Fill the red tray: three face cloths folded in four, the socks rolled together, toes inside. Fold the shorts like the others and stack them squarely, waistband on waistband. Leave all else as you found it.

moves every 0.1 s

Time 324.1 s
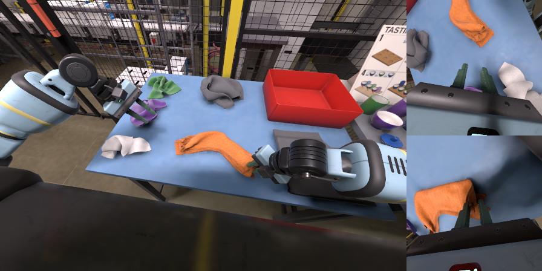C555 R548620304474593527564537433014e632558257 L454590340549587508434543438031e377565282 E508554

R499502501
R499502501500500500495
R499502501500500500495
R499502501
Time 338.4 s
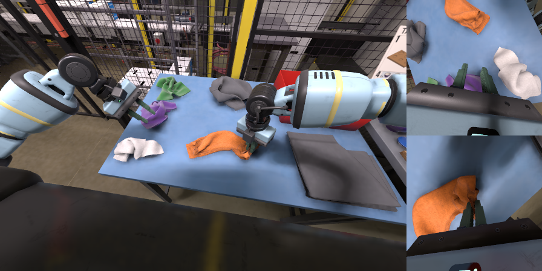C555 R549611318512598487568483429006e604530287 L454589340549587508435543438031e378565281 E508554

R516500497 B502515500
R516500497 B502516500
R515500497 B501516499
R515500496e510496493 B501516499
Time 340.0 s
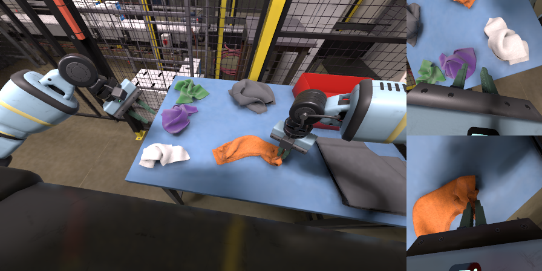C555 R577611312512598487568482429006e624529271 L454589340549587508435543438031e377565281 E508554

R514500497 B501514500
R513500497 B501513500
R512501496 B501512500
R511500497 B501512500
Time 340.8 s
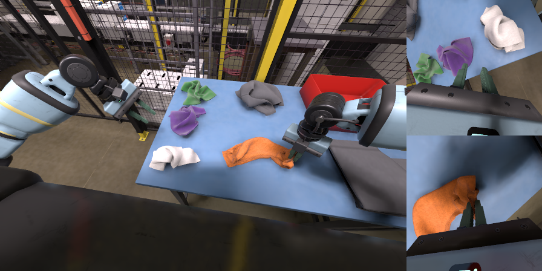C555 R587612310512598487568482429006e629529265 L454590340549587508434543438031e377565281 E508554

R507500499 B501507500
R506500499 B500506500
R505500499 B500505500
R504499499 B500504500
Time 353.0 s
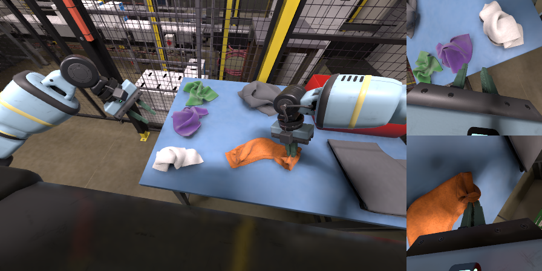C555 R586610312537585461558447439003e613529281 L454590340549587508434543438031e377565282 E508554

R503497497489499489500
R502497498489499489500
R502497498489500489500
R502497498489500489500
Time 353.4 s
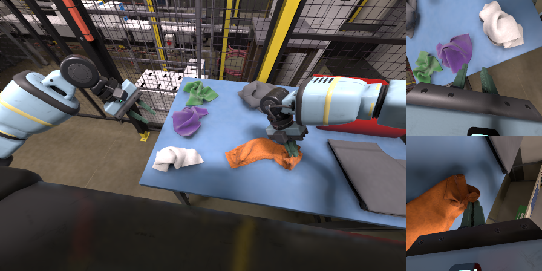C555 R587609311550570448548428450003e604532287 L454590340549587508434543438031e377565282 E508554

R502498498490500490500
R501498499494500494500
hold
hold
hold
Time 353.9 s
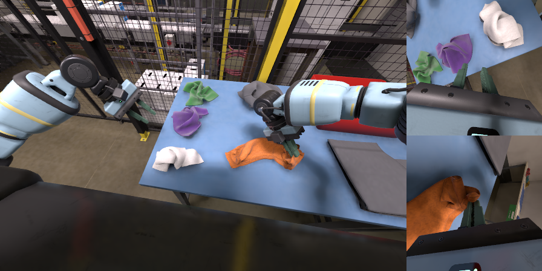C555 R587608311554562443543421455003e598534290 L454590340549587508434543438031e377565282 E508554

hold
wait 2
R500504500
R500508500
R500510500
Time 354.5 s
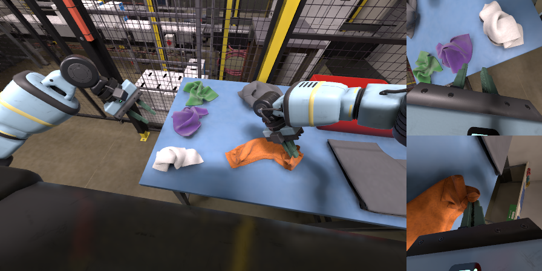C555 R587610311554562443543421455003e598536290 L454590340549587508434543438031e377565282 E508554

R500509501
R498508502
R495507504
R494507506
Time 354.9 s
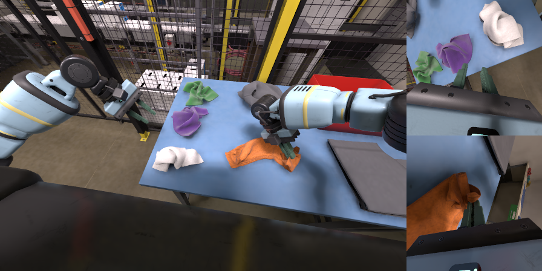C555 R586613312554562443543421455003e596538291 L454590340549587508434543438031e377565282 E508554

R495507506
R495506505501500501500
R495504505502500502500
R496502505502500502500
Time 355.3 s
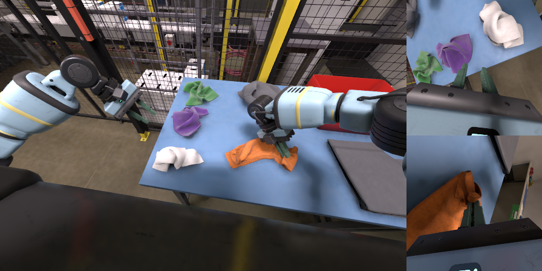C555 R584616314554563444544422454003e593540292 L454590340549587508434543438031e377565282 E508554

R496502505502500502500
R495503505502500502500
R495503504502500502500
R497502503
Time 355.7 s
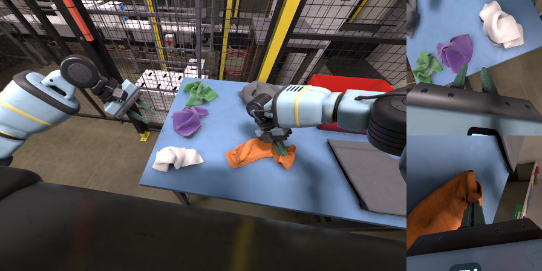C555 R582617316552566446546425452003e593541292 L454590340549587508434543438031e377565282 E508554

R499501501
hold
hold
hold
R499501501
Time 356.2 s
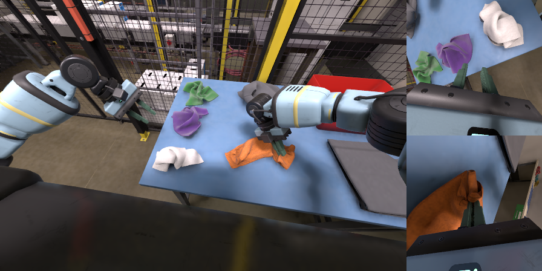C555 R582617316551567446546425452003e592541293 L454590340549587508434543438031e377565282 E508554

R497501503
R496501504
R496501504500500500510
R497500503501500501505
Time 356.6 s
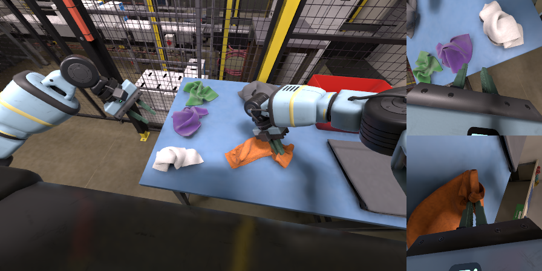C555 R580618318551567446546425452013e590542293 L454590340549587508434543438031e377565282 E508554

R499498502502500502507
R500497501503500502500
R500498500503500502513
R499498500502500503500
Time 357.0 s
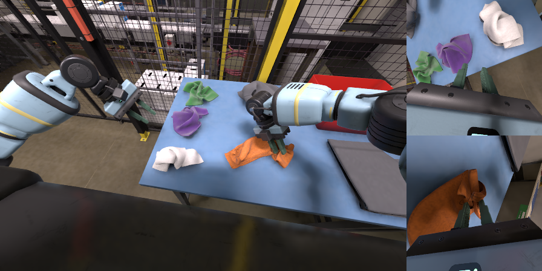C555 R580617318549570449549429449022e592540293 L454590340549587508434543438031e377565282 E508554

R499497501502500503504e504492499
R497493504504500504500
R494488506507500506504
R493486507508500507500
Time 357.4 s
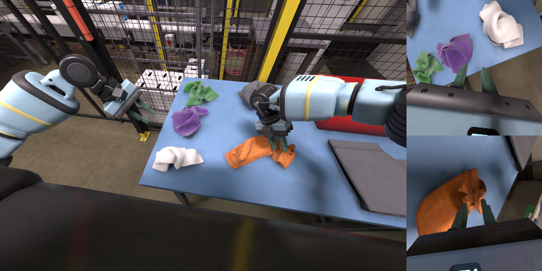C555 R578612320544578455554437444030e596535291 L454590340549587508434543438031e377565281 E508554

R494487507507500507505
R499489503508499509500
R503491498509497511505
R505492496510497512500
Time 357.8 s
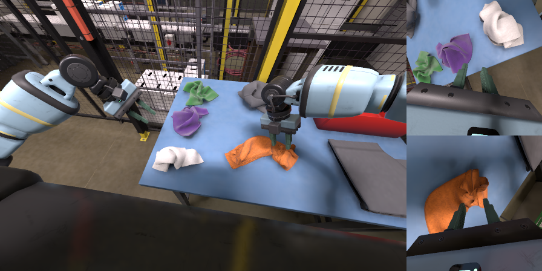C555 R578608321533588467564453438040e605530286 L454590340549587508435543438031e377565281 E508554

R505492496510497512505
R505492496509497511500
R504492496509497511504
R506494495509497511500
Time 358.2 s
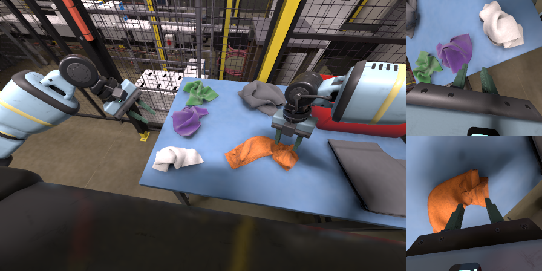C555 R580604319518597482573475436049e618526277 L454590340549587508435543438031e377565281 E508554

R508497493509497511504
R508499492509498511500
R508499492509498510504
R508498493509498510500
